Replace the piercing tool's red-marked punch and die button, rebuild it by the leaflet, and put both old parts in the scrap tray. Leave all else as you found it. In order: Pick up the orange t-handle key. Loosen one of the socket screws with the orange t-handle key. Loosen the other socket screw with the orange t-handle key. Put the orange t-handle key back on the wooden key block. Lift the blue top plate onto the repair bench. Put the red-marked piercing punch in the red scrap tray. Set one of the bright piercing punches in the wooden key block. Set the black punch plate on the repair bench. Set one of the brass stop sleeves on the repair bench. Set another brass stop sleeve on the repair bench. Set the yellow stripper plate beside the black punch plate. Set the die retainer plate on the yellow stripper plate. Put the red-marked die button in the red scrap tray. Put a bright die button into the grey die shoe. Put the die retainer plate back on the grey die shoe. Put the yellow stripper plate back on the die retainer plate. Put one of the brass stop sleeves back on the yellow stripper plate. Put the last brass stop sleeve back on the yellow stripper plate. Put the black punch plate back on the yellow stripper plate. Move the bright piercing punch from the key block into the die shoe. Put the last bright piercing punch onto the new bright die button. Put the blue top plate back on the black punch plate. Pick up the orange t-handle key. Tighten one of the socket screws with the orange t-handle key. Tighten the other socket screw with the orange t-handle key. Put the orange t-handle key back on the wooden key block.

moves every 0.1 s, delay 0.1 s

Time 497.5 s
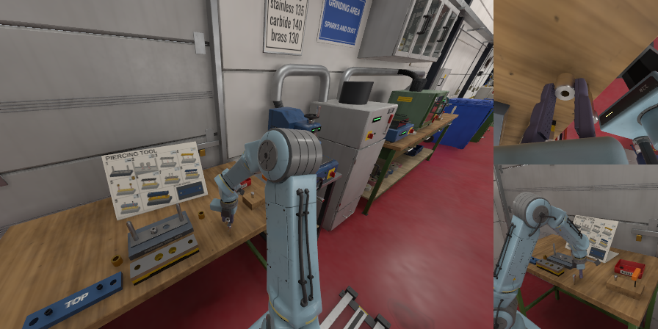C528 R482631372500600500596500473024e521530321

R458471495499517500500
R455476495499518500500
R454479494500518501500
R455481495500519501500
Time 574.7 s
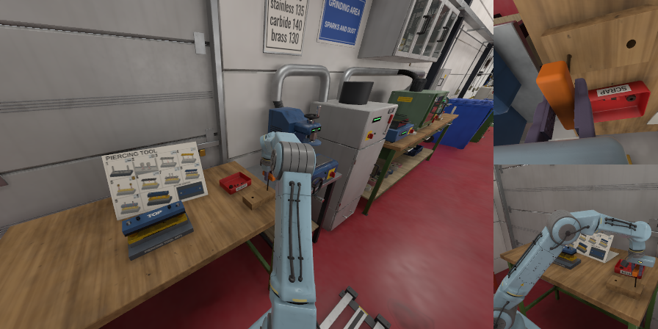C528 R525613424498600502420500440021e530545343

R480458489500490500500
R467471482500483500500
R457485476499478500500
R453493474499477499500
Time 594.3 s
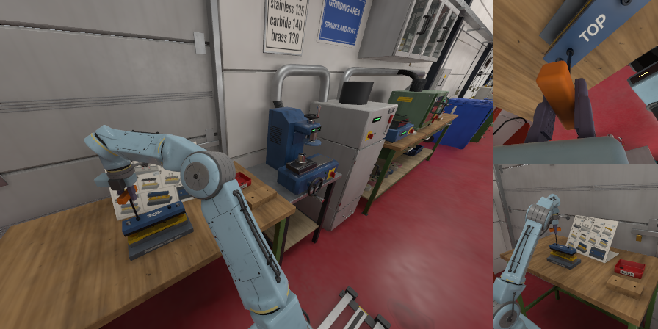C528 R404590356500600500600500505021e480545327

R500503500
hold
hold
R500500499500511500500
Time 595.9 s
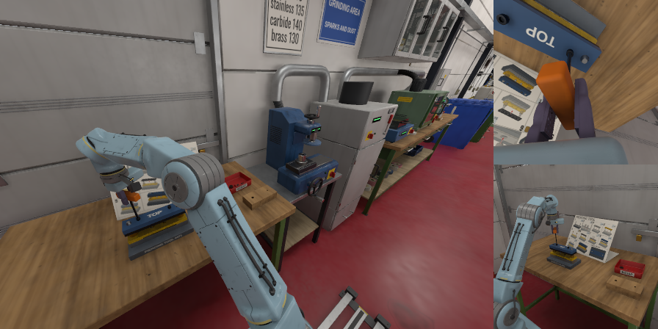C528 R401591353500600500467500406021e475543319

R496500503500553501500
R496500503500552500500
R497500504499552501500
R498500505499552501500
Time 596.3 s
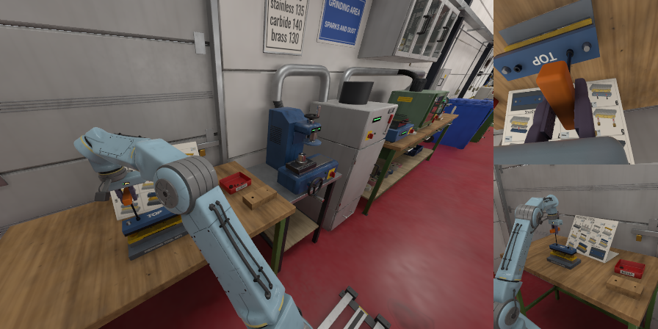C528 R399591354501600500414501450021e472544317

R499500505500552501500
R500500505500552501500
R502500505500553501500
R502500504500553501500
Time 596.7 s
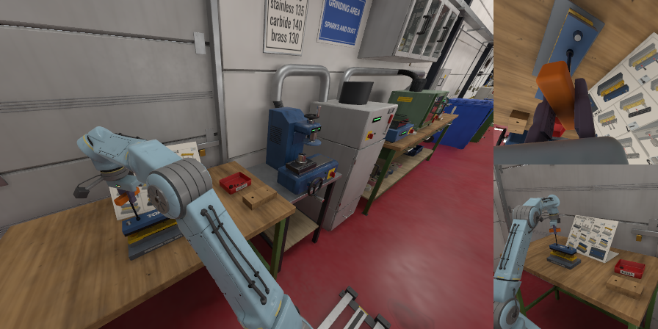C528 R399591356500600500407500536021e469545315

R503500504500553501500
R504500503500553501500
R504500502500552501500
R504500501500553501500
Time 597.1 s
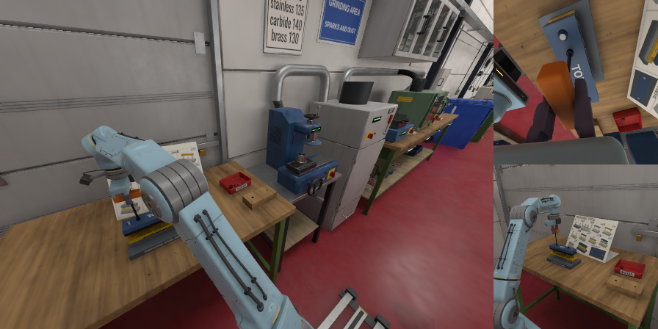C528 R400591358500600500461500592021e468544312

R504500501500551501500e500498495
R504500500499548501500e501497495
R504500499500539501500
R502500499500527501500
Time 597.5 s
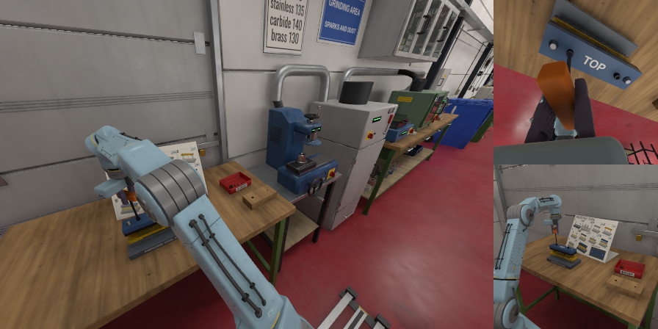C528 R402591358500600500534500594021e467544309

R501499500500513500500
R500499500500500500500
R500496500501495500500
R500492500500495500500
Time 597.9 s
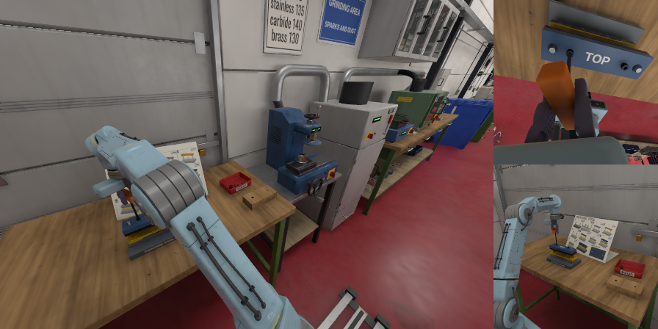C528 R403591358500600500548500588021e467543307

R499493501500488500500
R497497501500475500500
R496500501500463499500
R496500501500455499500
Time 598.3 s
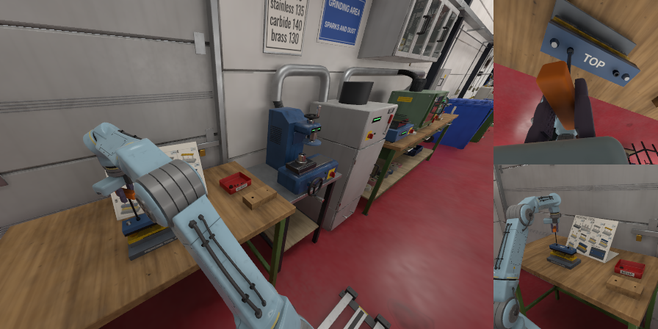C528 R402589358500600500521500598021e467543309

R496500499500450499500
R495500498500449500500
R495500497500448500500
R497500497500449499500
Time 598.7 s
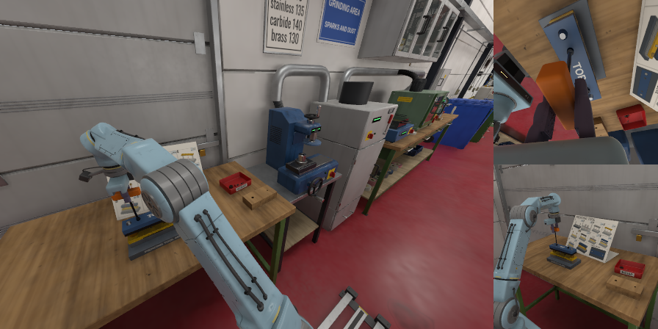C528 R400589358499600500448500586021e468544312

R497500496500447499500
R497501496500447499500
R498500495501446500500
R500499495501445500500
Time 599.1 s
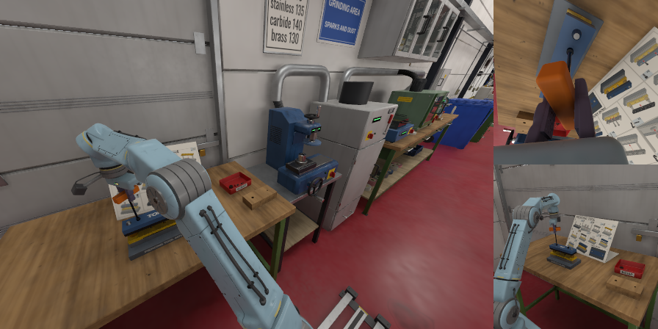C528 R399589356500600500402500522021e469545315

R501499495500446499500
R502500495500447499500e508499507
R502501496500448500500
R504499497501448500500
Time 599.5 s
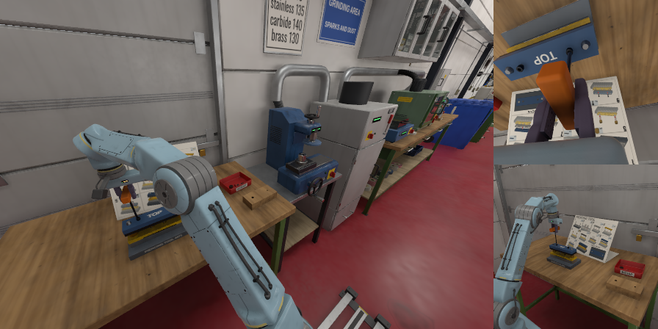C528 R399589354500600500417500444021e471544317

R504500497501448500500
R505500497500449500500
R505500499500448499500
R505499500501448499500
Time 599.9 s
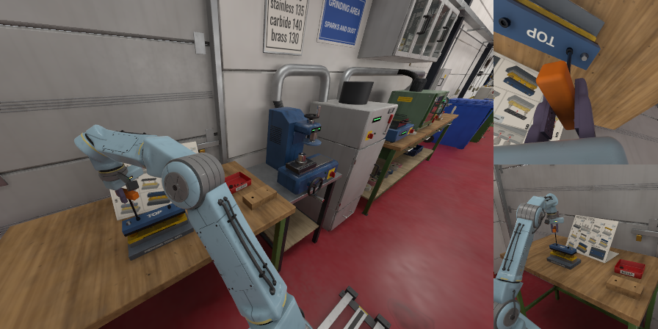C528 R401589353500600500482500402021e475543319

R505500501501449500500
R505500502500449500500
R504500503500449500500
R503500503500450500500
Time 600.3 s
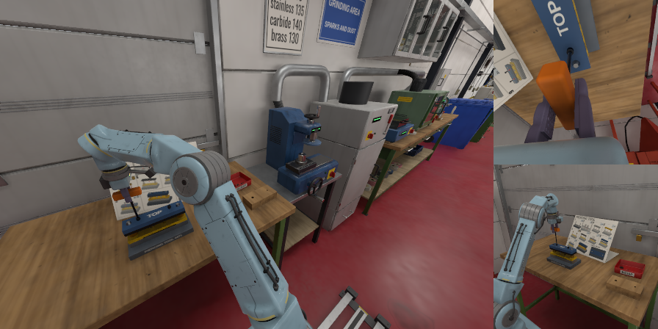C528 R403589353500600500556500417021e478542321

R503499504500450500500e505503511
R502500504500452499500e504504511
R501500504501457499500e502504508
R500500503500467500500
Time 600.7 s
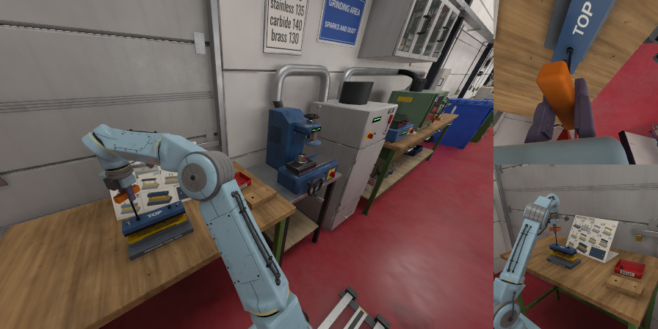C528 R404589355500600500597500476021e480544325

R500501502500478500500
R501503502500488500500
R500504500
R500504500
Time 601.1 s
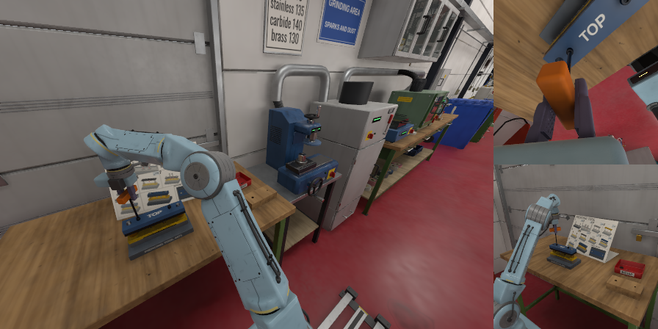C528 R404590356500600500600500505021e481545327

R500504500500500500500
R500503500
hold
hold
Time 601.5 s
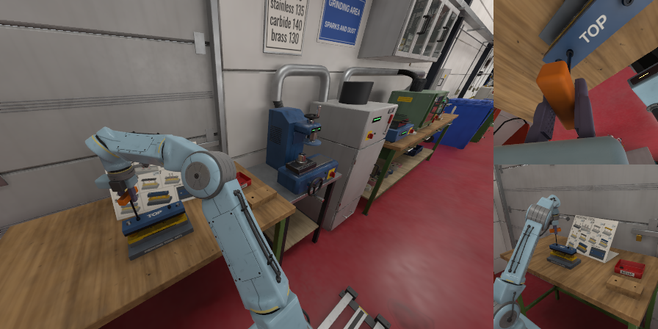C528 R404591356500600500600500505021e481545327

R500500499500510500500
R500500498500523500500
R499500497500536500500
R499500496500545500500
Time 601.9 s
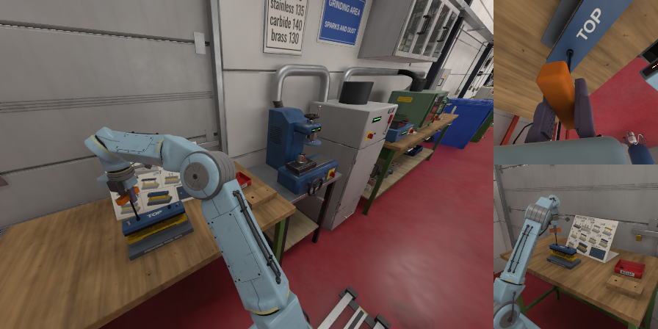C528 R404591355500600500598500482021e481544327

R498500496500549500500
R497500496500549500500
R496500497500550500500
R496500497500550500500
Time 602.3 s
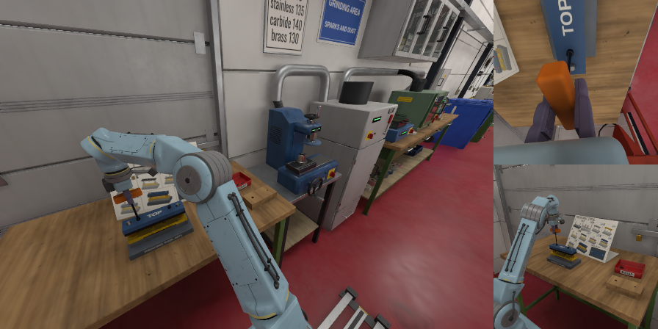C528 R403591353500600500560500420021e479543323

R495500498500551501500
R495500499500552501500
R495500500500553501500
R495500501500553500500e493503497
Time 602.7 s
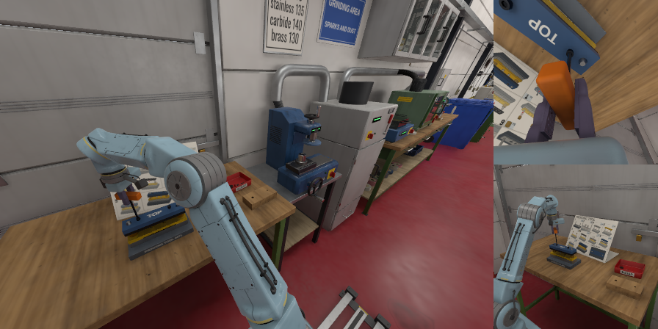C528 R401591353500600500486500401021e476543319

R495500502500552500500
R496500503499552501500
R497500504500553501500
R497500504500553501500
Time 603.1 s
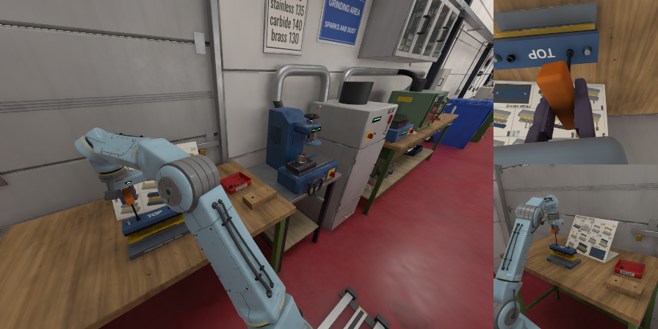C528 R399591354500600500419500441021e473544318

R498500505500552501500
R499500505500553501500
R500500505500553501500
R501500505500553501500
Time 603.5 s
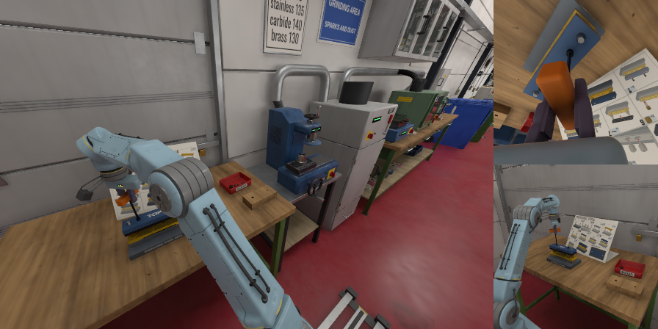C528 R399591356500600500401500517021e470545315

R502500505500552501500
R503500504500552501500
R504500503500553501500
R504500502500553501500
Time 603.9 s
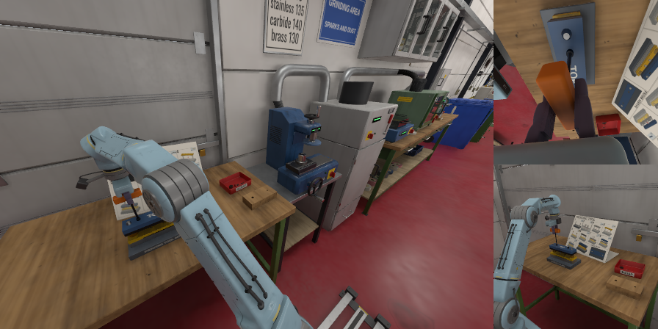C528 R400592358500600500443500583021e468545313

R504500502500552501500
R505500501500551501500
R504500500500548501500e501497494
R503500499500539500500
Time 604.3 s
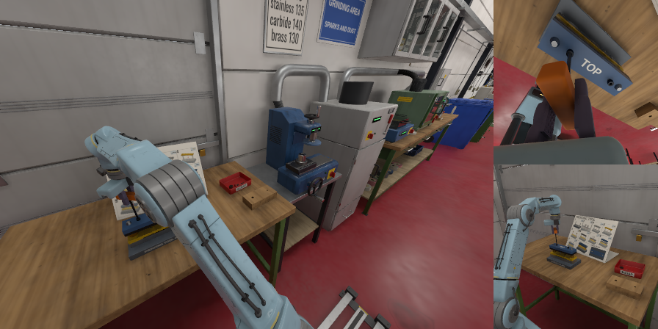C528 R402592358500600500518500598021e467544309

R502500499500527500500
R501499500500513501500
R500499500501500501500
R500496500501495500500
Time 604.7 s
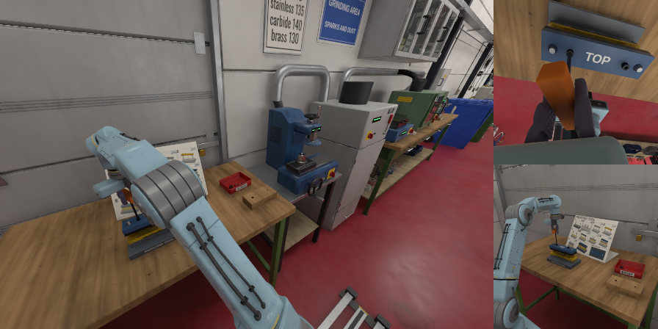C528 R403592358500600500549500587021e467543307

R499492500500495500500
R499493501500488500500
R498497501500475500500
R496499500500463499500
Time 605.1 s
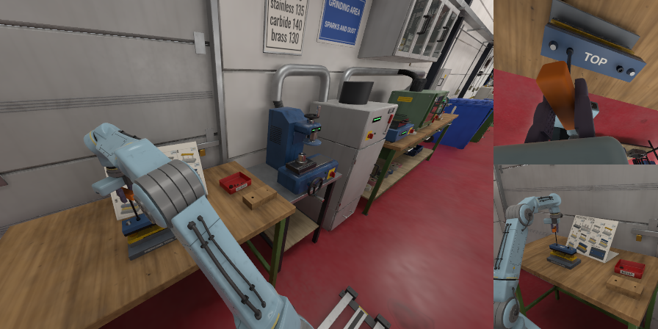C528 R403589358500600500539500592021e467543308

R496500501500454499500
R495501500500450499500
R496500499500449499500
R495500497500448500500
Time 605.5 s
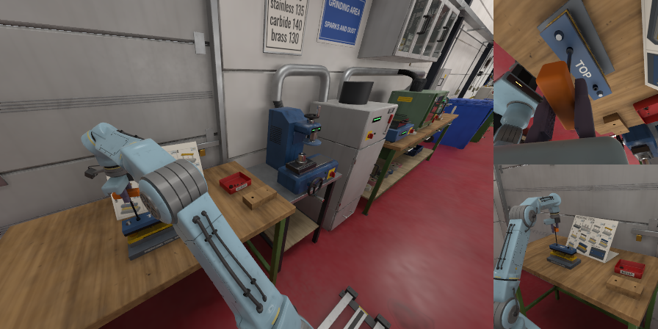C528 R401589358500600500475500597021e468544311

R496500497500449500500
R497500496500448499500
R498500496500447499500
R499500495500445500500
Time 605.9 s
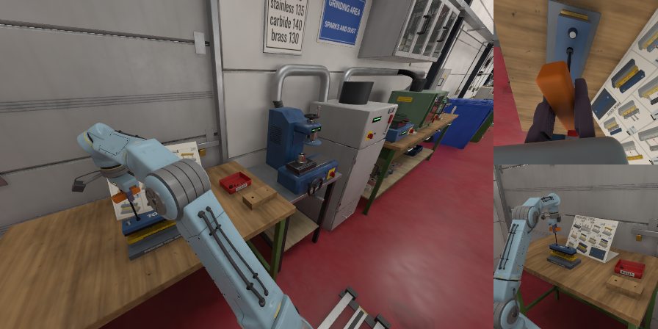C528 R399589356500600500409500542021e468545314

R500500495501446500500
R500500494501445499500
R501500495501446499500
R503500496500447500500e509497507
